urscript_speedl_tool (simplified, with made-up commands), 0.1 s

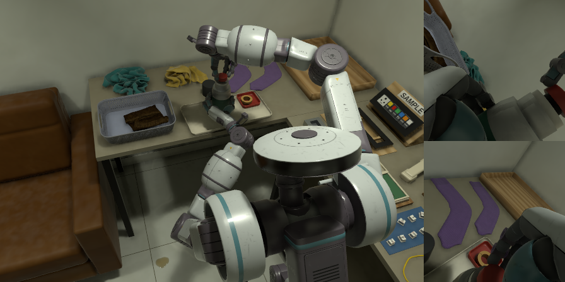R 63 850 1198, -1 100 0, 71 1 70, 38, tips 23 27 153, 30 85 155, 6 85 155. L 63 971 1181, 13 0 99, 99 2 -13, 78, tips 26 -10 154, 31 -108 155, 6 -108 154. Base. Camera 1890, 1 73 68, 100 -2 0

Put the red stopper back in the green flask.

right: speedl(in_tool([0.006, -0.005, 0.002, 0.01, 0.03, -1.68]), a=5)
right: rq_move(172)
right: set_thumb([0.000, 0.000, 0.000])
right: set_index([0.000, 0.000, 0.000])
right: set_middle([0.000, 0.000, 0.000])
left: speedl(in_tool([0.000, 0.000, 0.000, 0.00, 0.00, 0.00]), a=5)
left: rq_move(119)
left: set_thumb([0.000, 0.000, 0.000])
left: set_index([0.000, 0.000, 0.000])
left: set_middle([0.000, 0.000, 0.000])
set_base([0.000, 0.000, 0.00])
